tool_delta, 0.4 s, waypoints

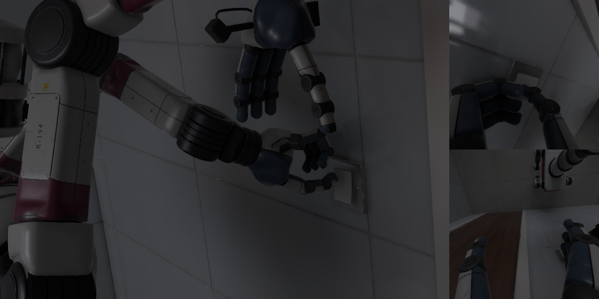R 56 199 918, 0 100 0, -52 0 85, 126, tips 0 -75 145, 23 74 147, 0 74 147, -23 74 147. L 127 376 1199, 82 50 29, -30 80 -52, 0, tips 0 0 145, 23 -11 108, 0 -11 108, -23 -11 108. Camera 1694, -3 25 97, 99 12 0

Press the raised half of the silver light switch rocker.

R501500500500500500500 L481519432499500500500t500500500i500500501m500499501r500500501
